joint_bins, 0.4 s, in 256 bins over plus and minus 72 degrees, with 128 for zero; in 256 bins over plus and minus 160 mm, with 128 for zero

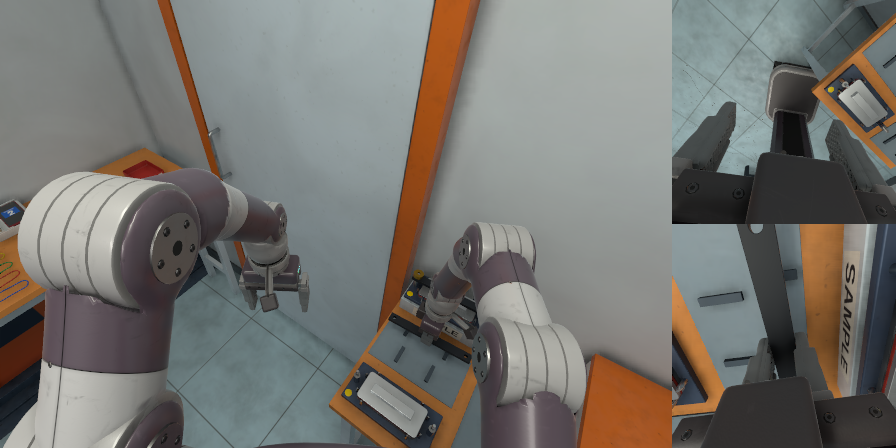R joints 5 58 20 85 -1 18 -64, 475 -226 59, 0 0 -100, 86 -50 0, 24. L joints -9 6 22 109 0 43 9, 391 137 326, 0 0 -100, 0 -100 0, 94. Torso joints 876. Base. Camera 26 3 902, 72 4 -69, 5 -100 0

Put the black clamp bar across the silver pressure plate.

118 105 138 155 126 114 142 37 128 128 128 128 128 128 128 255 128 128 128 128
